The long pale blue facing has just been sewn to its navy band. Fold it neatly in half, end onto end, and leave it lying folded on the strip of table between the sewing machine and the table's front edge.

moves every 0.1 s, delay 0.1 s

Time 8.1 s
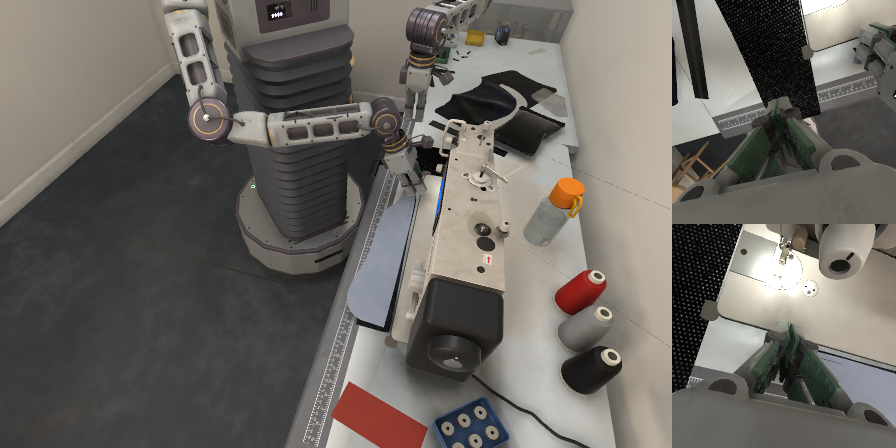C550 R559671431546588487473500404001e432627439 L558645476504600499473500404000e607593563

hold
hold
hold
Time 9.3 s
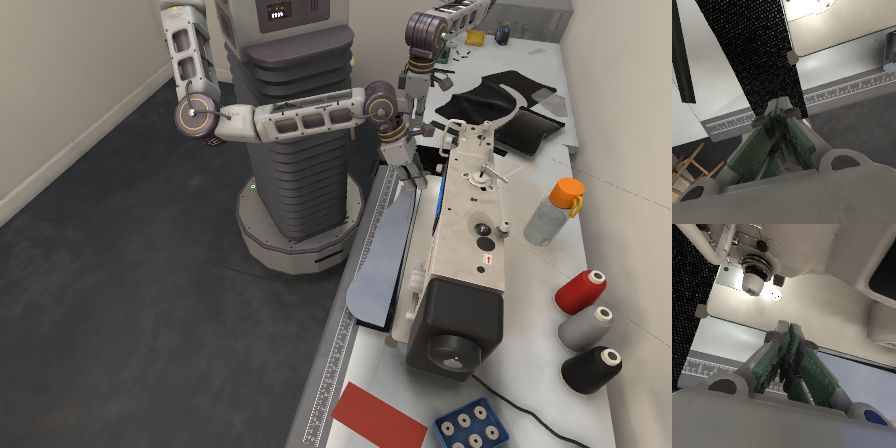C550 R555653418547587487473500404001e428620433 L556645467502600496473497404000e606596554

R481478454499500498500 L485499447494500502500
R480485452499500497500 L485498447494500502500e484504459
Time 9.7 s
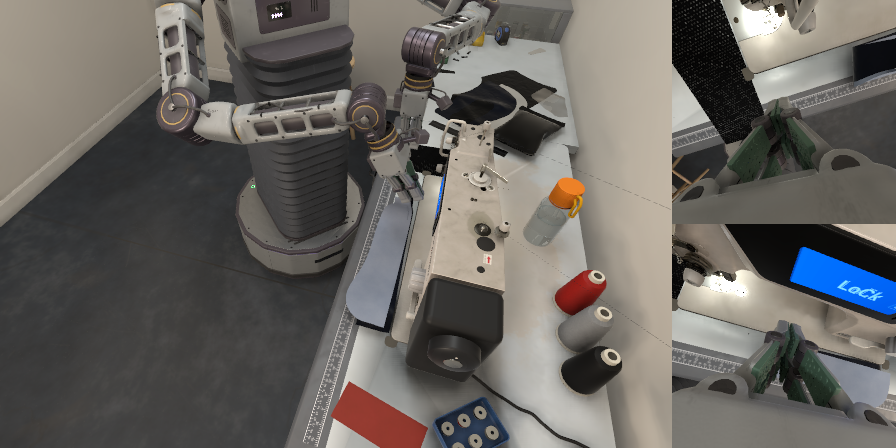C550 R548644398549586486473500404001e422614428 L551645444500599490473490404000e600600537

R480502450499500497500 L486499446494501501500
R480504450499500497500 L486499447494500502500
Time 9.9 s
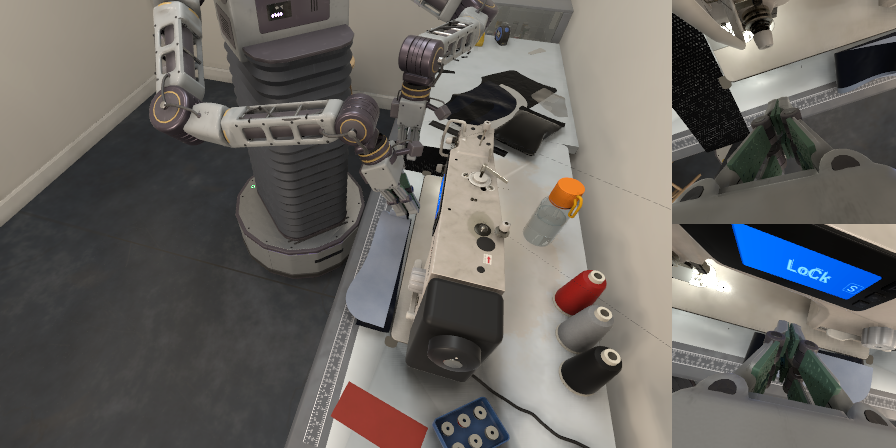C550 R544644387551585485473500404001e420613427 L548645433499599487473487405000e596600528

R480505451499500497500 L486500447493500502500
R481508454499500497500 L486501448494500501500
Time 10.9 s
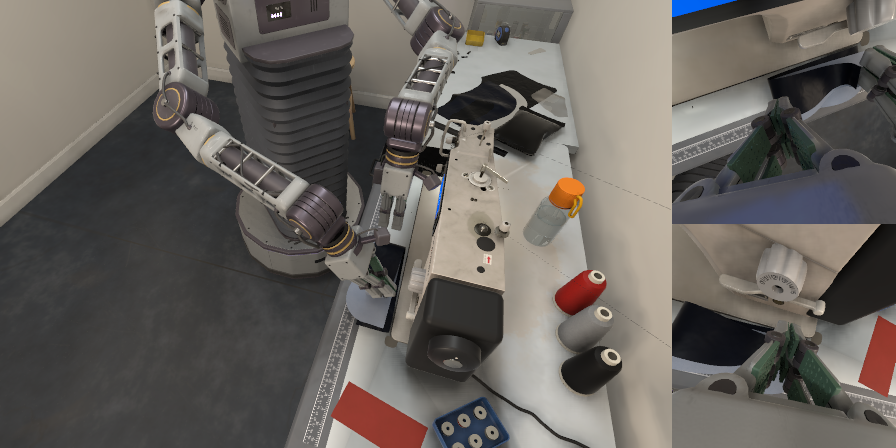C550 R529660345556581485473501404001e425610426 L536653383496597478473477406000e565597494

R495514485499501500500 L498519489
R497507492 L502522500
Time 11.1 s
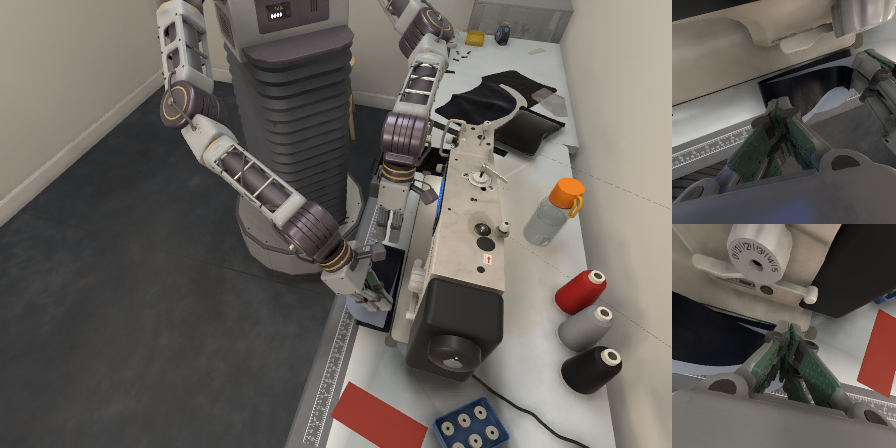C550 R528664341556581485473501404001e429608426 L534656377496597477473477406000e558596490

R499501498 L502522507
R499498501499500500500 L504520511
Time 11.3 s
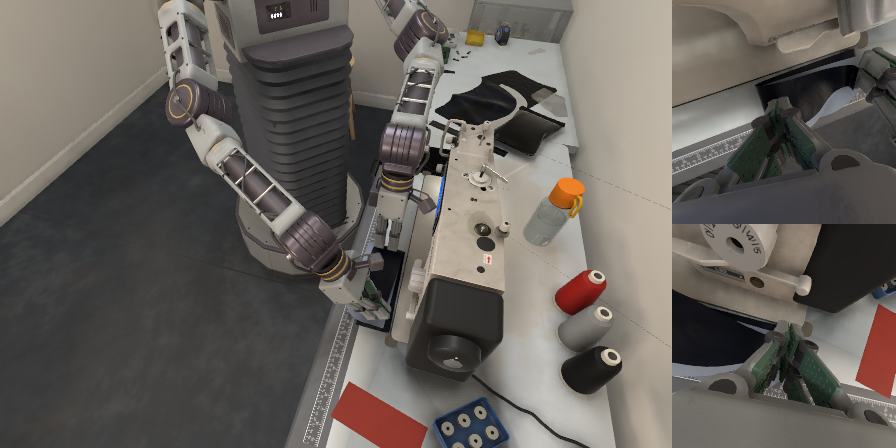C550 R527667338556581484473500404001e432607426 L534661377496597477473477407000e556598489

L503519512e505509506
L503516512
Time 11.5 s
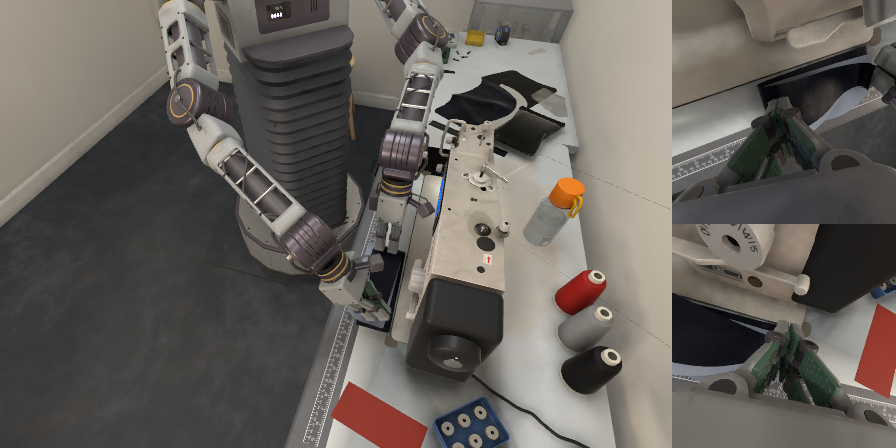C550 R527667338556581484473500404001e432607426 L535665379497597477473477407000e557601491

L504513511
L503511510
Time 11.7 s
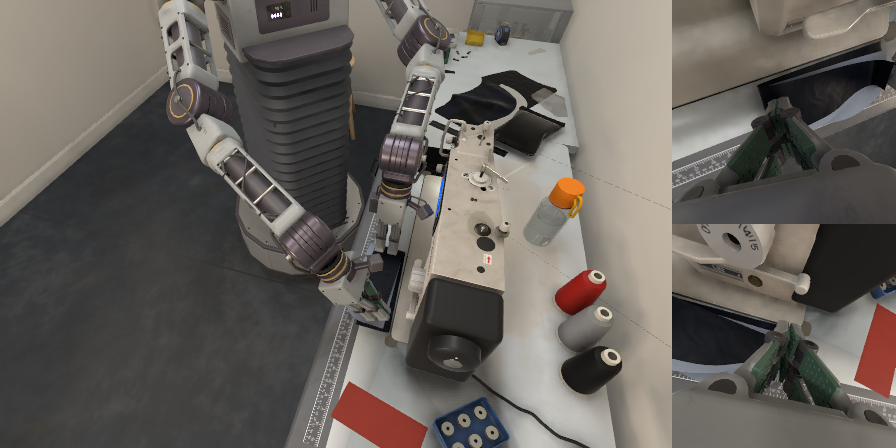C550 R527667338557581484473500404001e432608426 L535669381497597476473476407000e559602493

L502510508
L501510505
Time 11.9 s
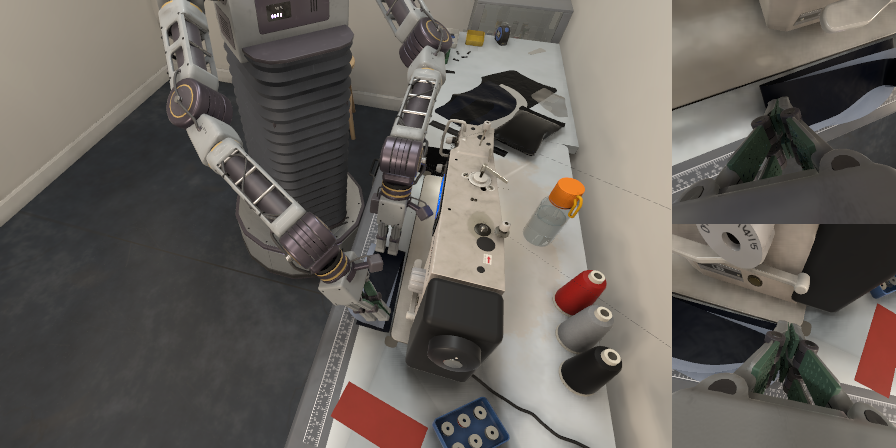C550 R527667338557581484473500404001e432608426 L536672382497597476473476407000e561604494

L501509503
L501507502
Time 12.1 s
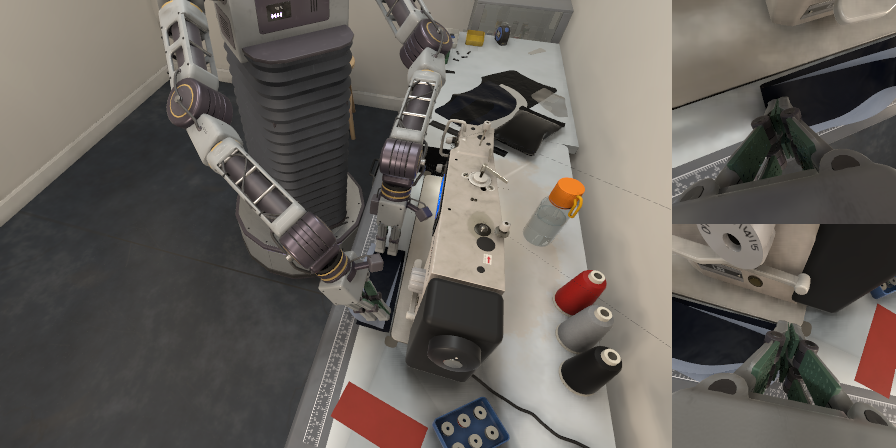C550 R527667338557581484473500404001e432608426 L536674383496597476473476407000e561605495

hold
R500498502
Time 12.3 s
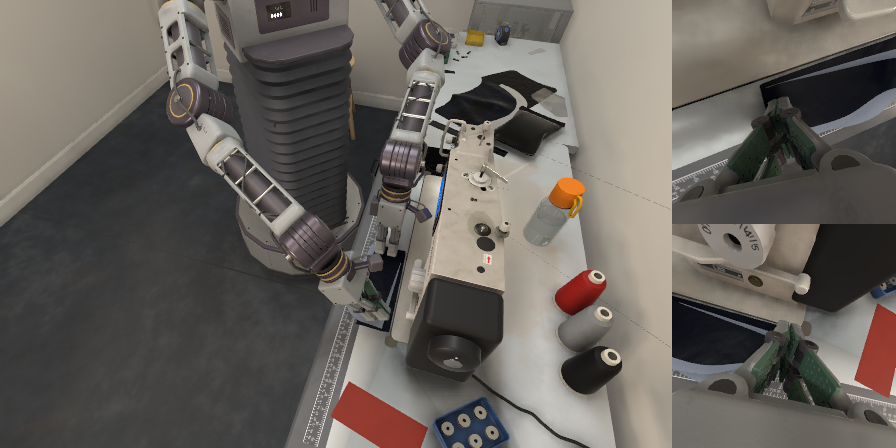C550 R527667338557581484473500404001e432607426 L536675383496597476473476407000e561606495

hold
R500498502500500500522
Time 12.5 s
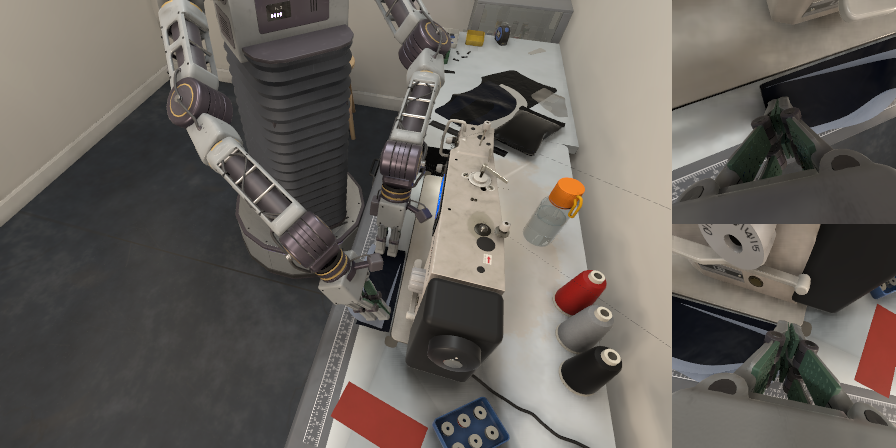C550 R527666338557581484473500404001e432607426 L536675383496597476473476407000e561606495

hold
R500496502500500500522
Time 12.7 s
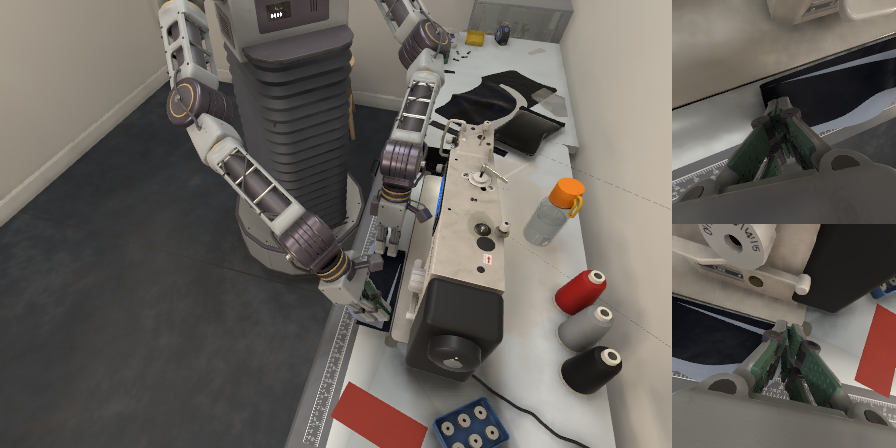C550 R527666338557581484473500404011e432608426 L536675383496597476473476407000e561605495

R497488501
R493478501500500500508 L501504503
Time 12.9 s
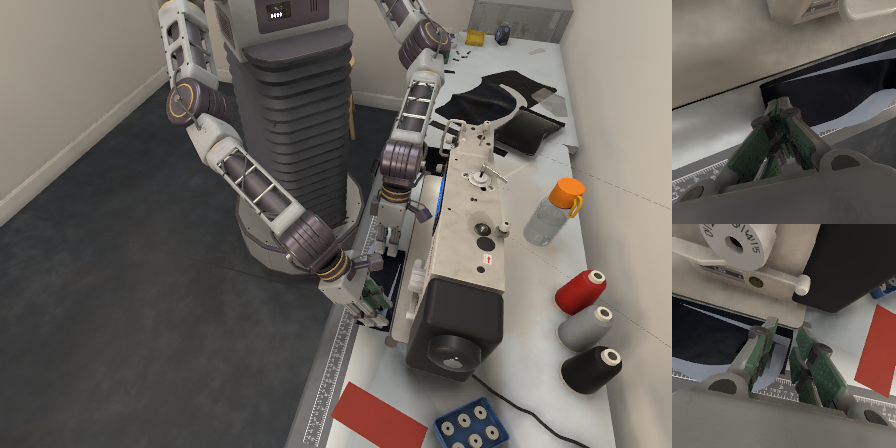C550 R527666338557581484473500404027e432607426 L536675383496597476473476407000e561605495

R486471502 L501496503
R481468504500500500518 L501484504500500499510
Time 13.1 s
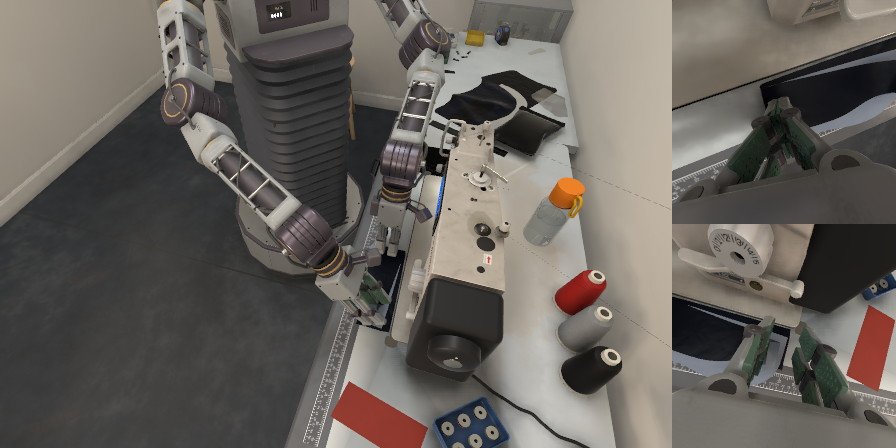C550 R525661338557581484473500404035e429607425 L536675383496597476473476407000e561606495

R473468508e466498494 L501472507
R466470513 L500466512
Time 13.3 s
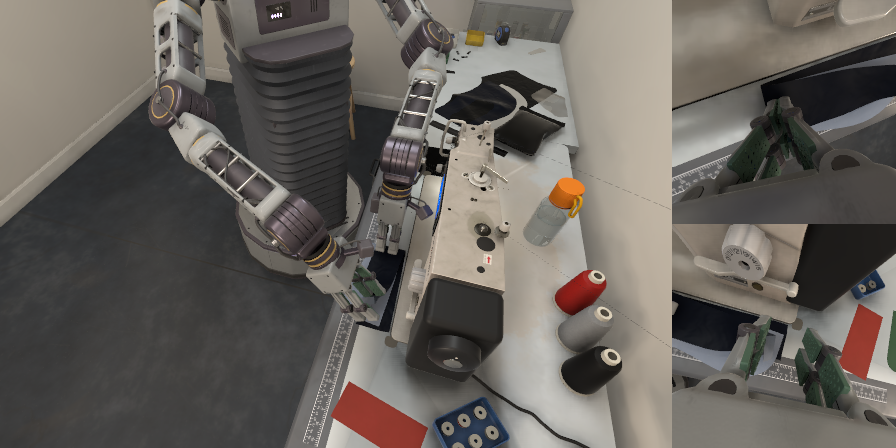C550 R521655339556581483472500404051e423608424 L536671384497597476473476407006e562605495

R461472516500499500516 L498466518500500500526e519490507
R460472516 L496465527e523492511
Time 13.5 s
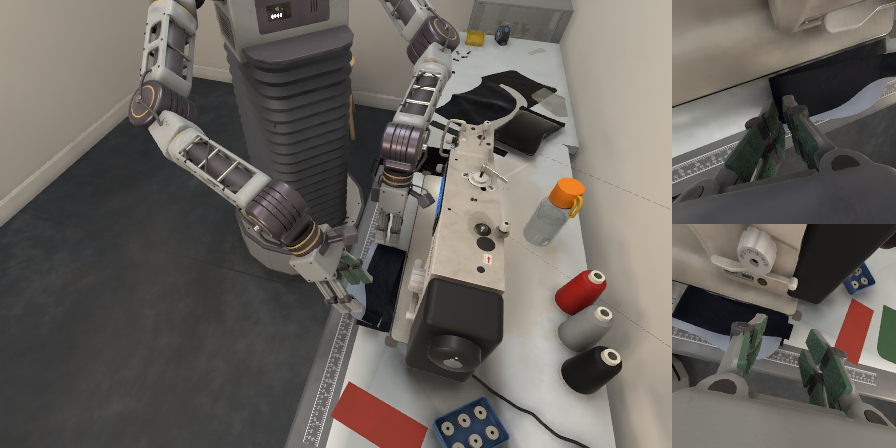C550 R513649341556581483472499404055e413608423 L536664387497597476473476407012e566604497

R462474515501500500519 L496464534500500500540
R467477514 L496464538501500501528
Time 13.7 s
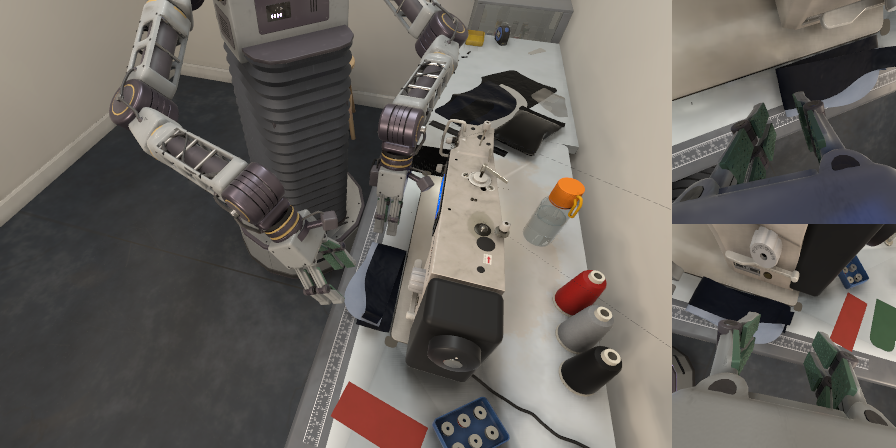C550 R505643344556581483473499404071e402608424 L535657392497597476473476407042e571602500

R475482511 L496465537501500501529
R486490506 L496470532
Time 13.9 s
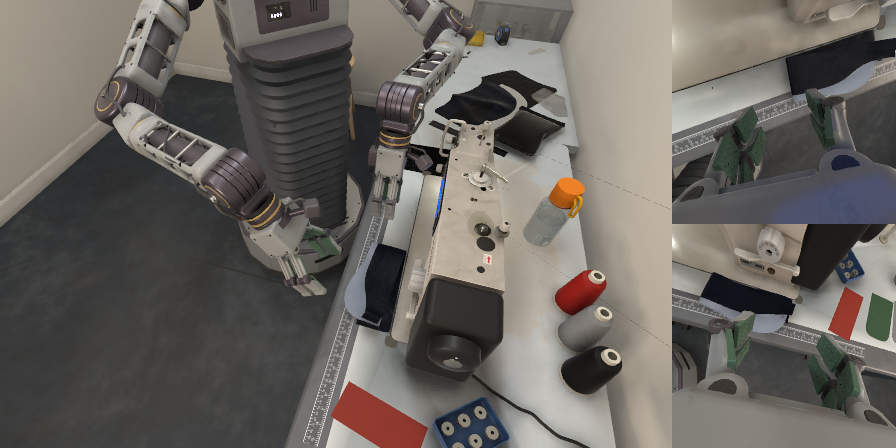C550 R498639347556581483472499404080e394607425 L534650400497597476473476407066e577602505

L497477524
L499488513
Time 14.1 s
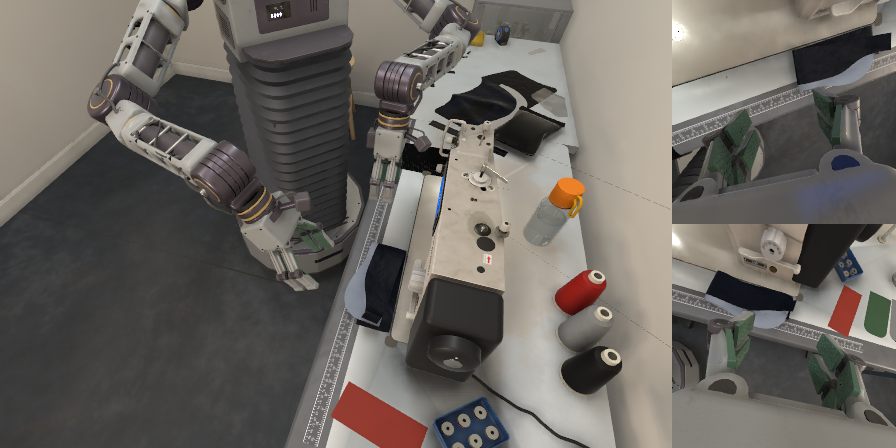C550 R496638347556581483472500404080e391607426 L533644406497597475473476407079e581601508

hold
hold
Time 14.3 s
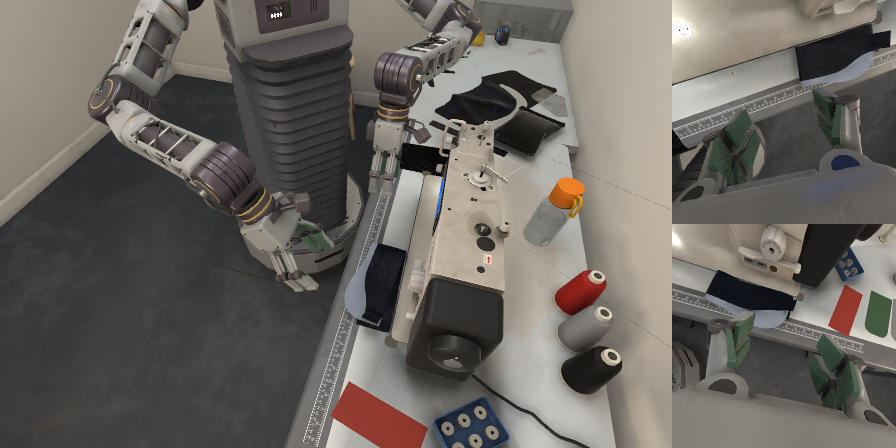C550 R496638347556581484472500404080e391607426 L533642408497597476473476407079e583600509

L499498501
hold
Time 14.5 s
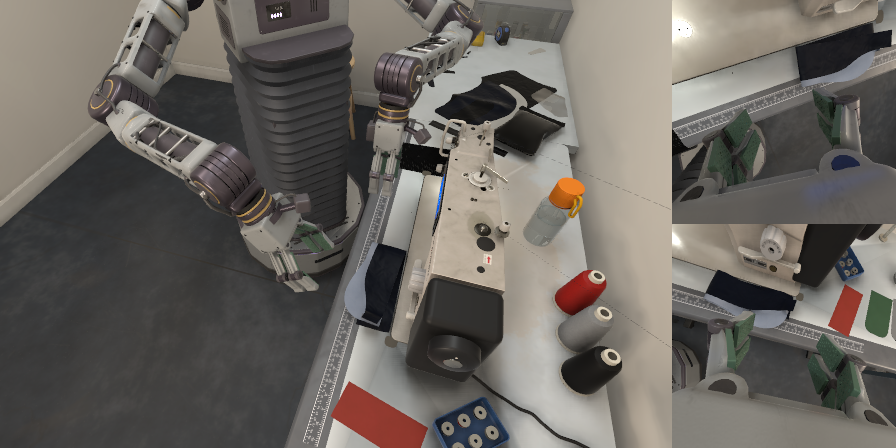C550 R496638347556581484472500404080e391607426 L533642408496597476473476407079e583600509

hold
R501497502 L501498502
R502497502
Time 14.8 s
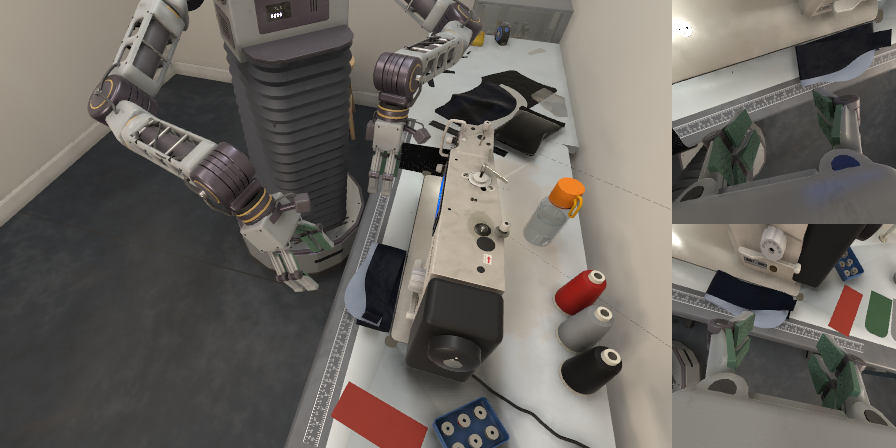C550 R496638347556581484473500404080e391607425 L533642408496597476473476407079e583600509

hold
hold
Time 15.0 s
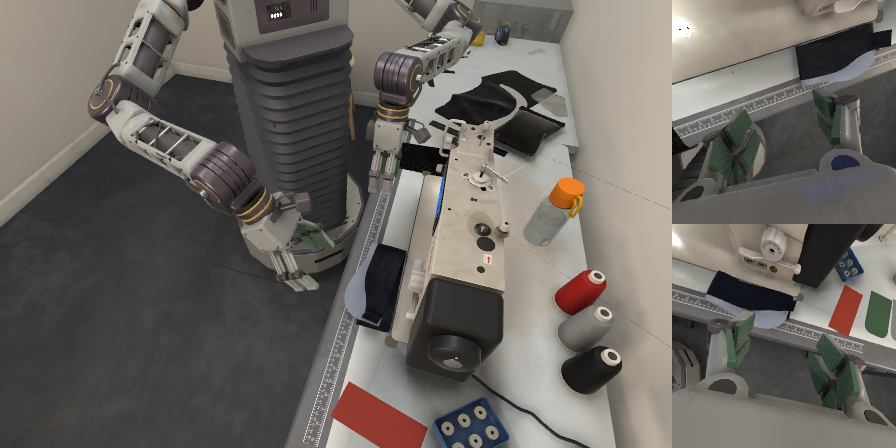C550 R496638347556581484473500404080e391607425 L533642408496597476473476407079e583600509

hold
R500498502
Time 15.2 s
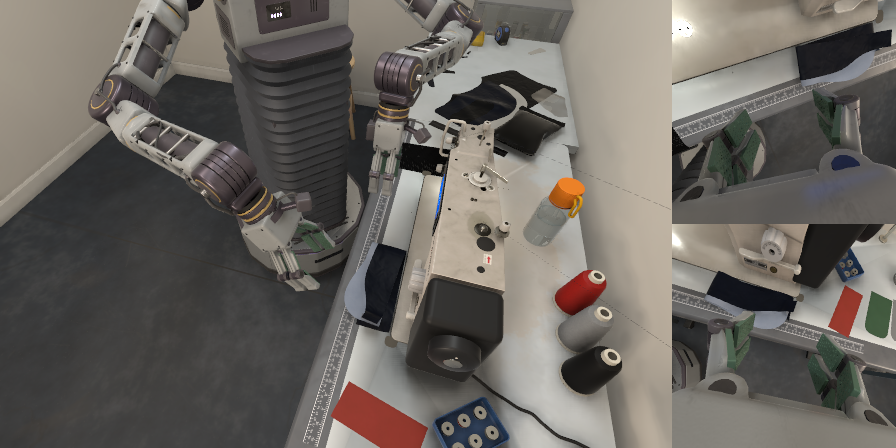C550 R496638347556581484473500404080e391607425 L533642408496597476473476407079e583600509

hold
hold
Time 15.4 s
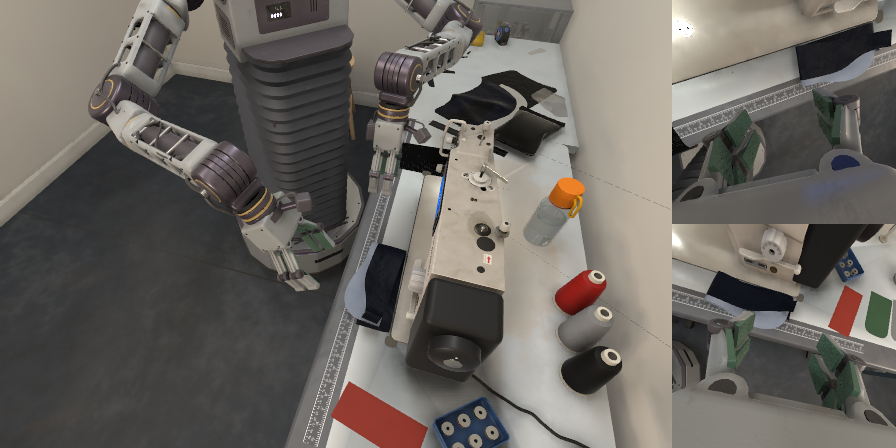C550 R496638347556581484473500404080e391607425 L533642408496597476473476407079e583600509

hold
hold
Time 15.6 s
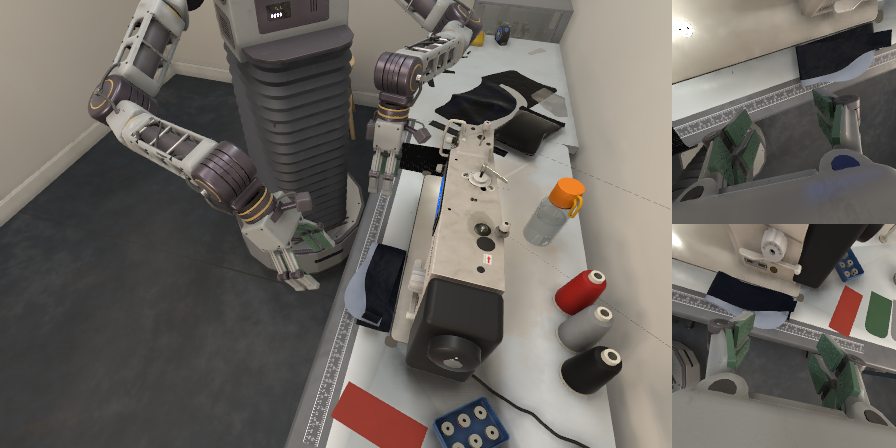C550 R496637347556581484473500404080e391607425 L533642408496597476473476407079e583600509

hold
hold
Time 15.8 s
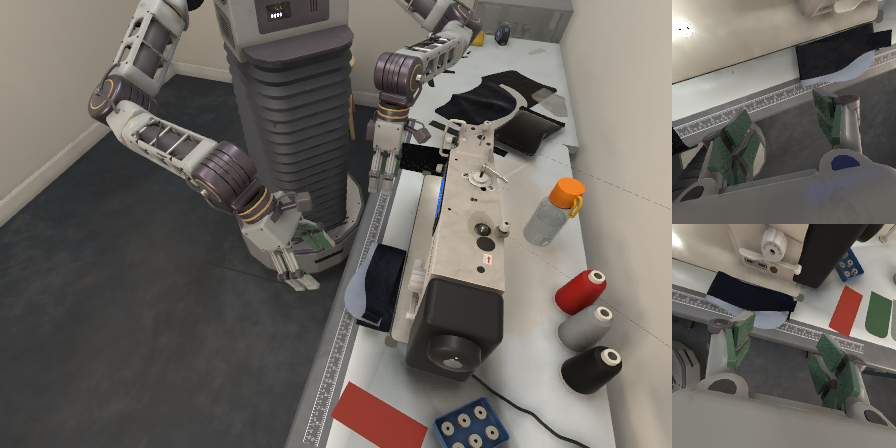C550 R496637347556581484473500404080e391607425 L533642408496597476473476407079e583600509

done
